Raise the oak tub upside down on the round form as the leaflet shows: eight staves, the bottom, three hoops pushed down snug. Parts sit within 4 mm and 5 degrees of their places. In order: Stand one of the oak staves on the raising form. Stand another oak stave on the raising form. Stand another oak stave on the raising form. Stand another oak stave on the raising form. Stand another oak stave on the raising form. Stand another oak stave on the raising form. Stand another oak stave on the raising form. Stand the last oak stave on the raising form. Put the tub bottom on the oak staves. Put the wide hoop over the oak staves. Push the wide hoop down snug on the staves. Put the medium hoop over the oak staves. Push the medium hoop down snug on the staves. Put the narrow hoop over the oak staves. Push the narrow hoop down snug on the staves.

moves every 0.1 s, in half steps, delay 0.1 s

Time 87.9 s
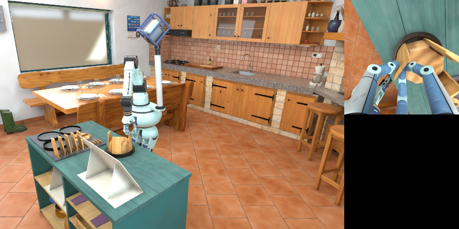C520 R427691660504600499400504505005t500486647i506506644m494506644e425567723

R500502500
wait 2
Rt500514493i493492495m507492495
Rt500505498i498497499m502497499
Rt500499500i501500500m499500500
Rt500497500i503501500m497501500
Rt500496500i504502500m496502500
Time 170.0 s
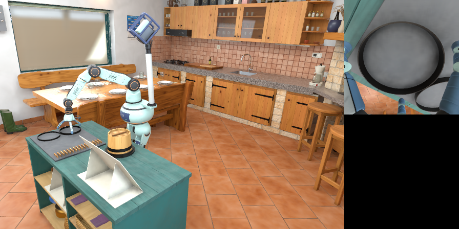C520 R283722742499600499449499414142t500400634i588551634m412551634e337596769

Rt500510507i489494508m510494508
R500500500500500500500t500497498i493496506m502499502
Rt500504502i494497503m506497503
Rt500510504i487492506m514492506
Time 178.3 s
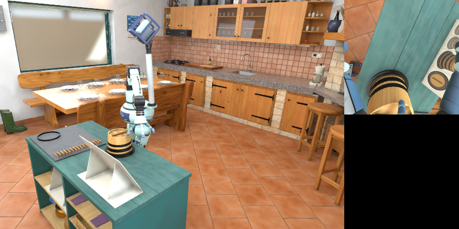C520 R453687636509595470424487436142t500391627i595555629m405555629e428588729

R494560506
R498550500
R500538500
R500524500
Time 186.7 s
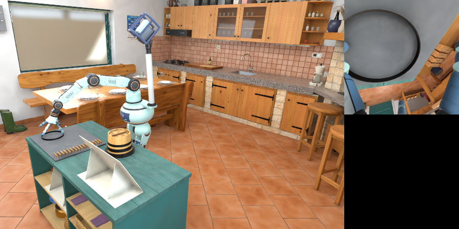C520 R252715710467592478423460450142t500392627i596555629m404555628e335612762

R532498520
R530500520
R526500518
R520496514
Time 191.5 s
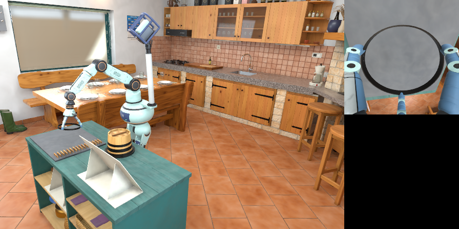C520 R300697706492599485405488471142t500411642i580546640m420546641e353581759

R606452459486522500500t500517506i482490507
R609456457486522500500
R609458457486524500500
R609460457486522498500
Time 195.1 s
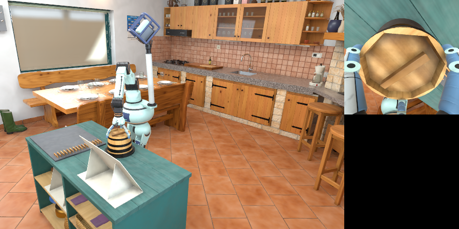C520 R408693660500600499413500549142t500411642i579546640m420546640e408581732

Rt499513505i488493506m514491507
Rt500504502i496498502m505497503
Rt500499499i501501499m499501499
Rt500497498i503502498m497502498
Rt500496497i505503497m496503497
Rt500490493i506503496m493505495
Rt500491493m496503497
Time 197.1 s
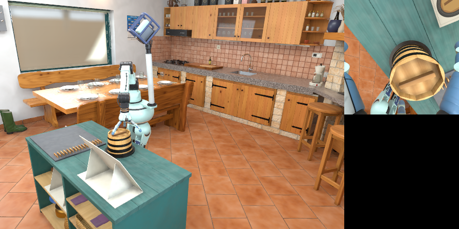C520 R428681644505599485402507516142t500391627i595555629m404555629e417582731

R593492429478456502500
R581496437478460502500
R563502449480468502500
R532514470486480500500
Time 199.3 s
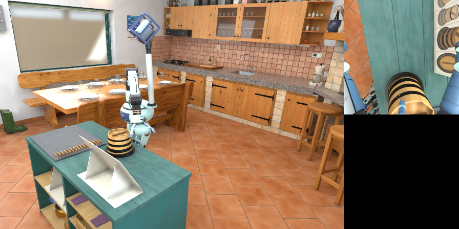C520 R450675629511594468402505480142t500391627i595555629m404557628e426586730

R518440508494500496500
R512462506496500498500m501499501
R506482502
hold
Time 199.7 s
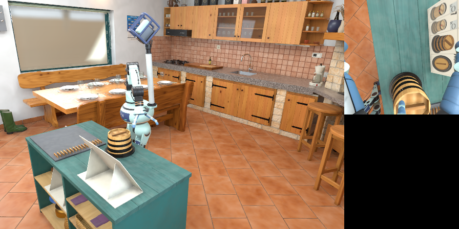C520 R454664630513592464402506480142t500391627i595555629m404556628e426580734

hold
hold
hold
hold
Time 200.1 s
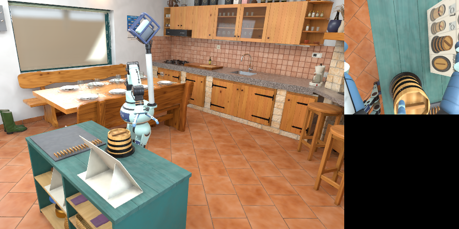C520 R454663630513592464402506480142t500391627i595555629m404556628e426580734

hold
hold
hold
hold
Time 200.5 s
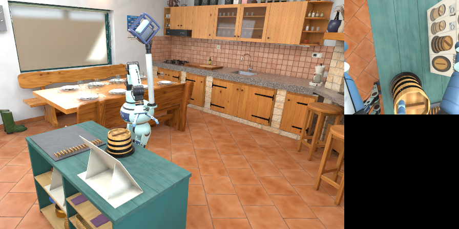C520 R454663630513592464402506480142t500391627i595555629m404556628e426580734

done
